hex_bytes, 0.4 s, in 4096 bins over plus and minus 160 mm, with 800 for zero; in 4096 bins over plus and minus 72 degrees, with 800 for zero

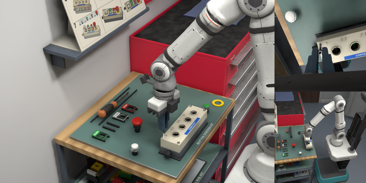R 62 870 1136, -1 100 1, 66 0 75, 7. Base. Camera 1799, -2 54 84, 100 3 0

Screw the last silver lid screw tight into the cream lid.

802801829800800800FF5800800800
